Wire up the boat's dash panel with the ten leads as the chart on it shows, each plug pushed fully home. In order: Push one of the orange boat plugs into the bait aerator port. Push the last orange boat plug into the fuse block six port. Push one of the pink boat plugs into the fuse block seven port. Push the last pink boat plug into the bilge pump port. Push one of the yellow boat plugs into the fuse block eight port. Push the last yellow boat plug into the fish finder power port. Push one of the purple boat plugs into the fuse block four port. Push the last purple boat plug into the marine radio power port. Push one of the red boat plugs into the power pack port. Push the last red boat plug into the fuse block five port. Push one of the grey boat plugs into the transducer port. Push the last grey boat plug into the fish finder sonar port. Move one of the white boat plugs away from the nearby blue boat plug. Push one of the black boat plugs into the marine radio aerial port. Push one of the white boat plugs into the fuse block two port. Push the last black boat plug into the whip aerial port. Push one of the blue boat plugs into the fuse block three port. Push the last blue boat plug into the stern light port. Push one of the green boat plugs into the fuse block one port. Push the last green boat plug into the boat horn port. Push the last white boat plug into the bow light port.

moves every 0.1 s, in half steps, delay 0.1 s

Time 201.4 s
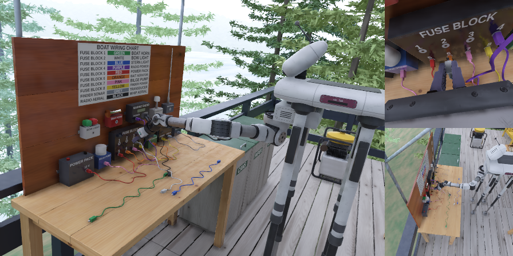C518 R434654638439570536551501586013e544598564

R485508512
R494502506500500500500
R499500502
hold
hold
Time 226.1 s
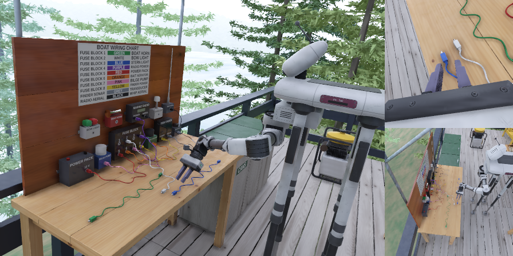C518 R504673571451570448427499568026e580604530

R484520465501480498500
R486520466501480498500
R487524470500480500500
R487530475500482500500
R491534482500488500500
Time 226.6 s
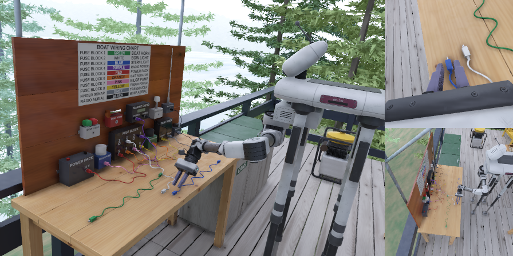C518 R500678564460571441417500556022e577608531

R495534490
R499524496
hold
hold
hold
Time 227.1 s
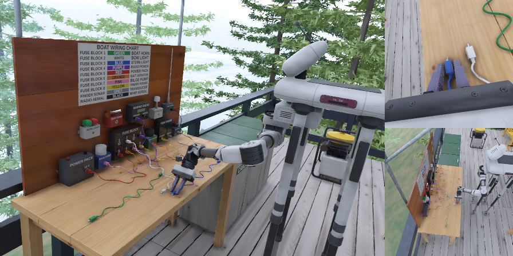C518 R499684561463571439414500551022e576612532

hold
R500500500500500500478
hold
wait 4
R500498500500502500500
R497482501498512499500
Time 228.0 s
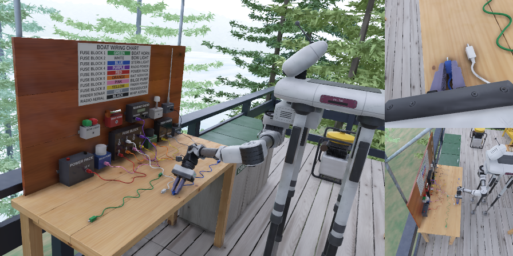C518 R499684561463571439414500552013e576612532

R496464505498524499500
R494444517500532500500
R492432535502536501500e528444491
R487438563500538500500e505448504
R485452588500538500500
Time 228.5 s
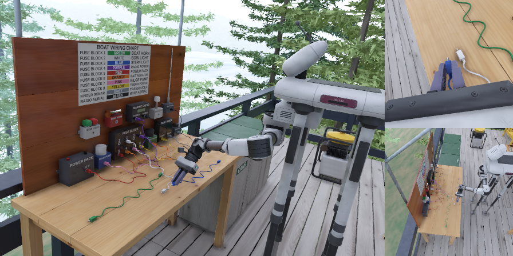C518 R498672566450570450429500571013e581603530

R483468606500538500500
R484476611500538500500
R485482613500538500500
R485484613501536498500
R485484613501538498500e452490535
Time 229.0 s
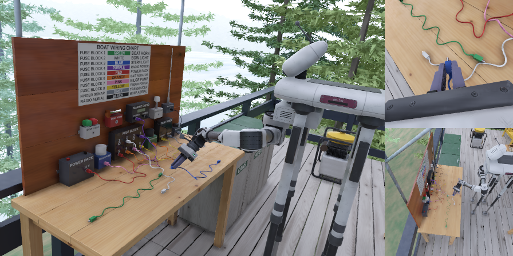C518 R494664594436570469457501590013e573598535

R481482612500538500500e454486535
R472480609502538501500e456490538
R458478604502538501500
R441474592500538500500
R430472582500538500500
